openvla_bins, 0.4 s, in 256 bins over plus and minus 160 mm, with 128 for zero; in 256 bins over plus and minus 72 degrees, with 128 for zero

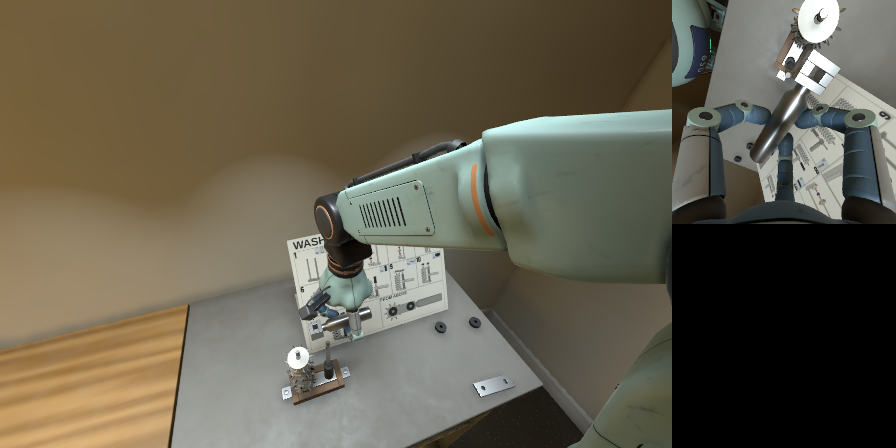R 18 194 513, 1 82 57, -30 -54 79, 26, tips 0 -25 133, 16 12 131, -15 11 131. Base. Camera 1534, 0 -78 -63

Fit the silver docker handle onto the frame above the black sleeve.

143 138 129 124 126 131 21 128 128 128 128 128 128 128 128 128 128 128 128
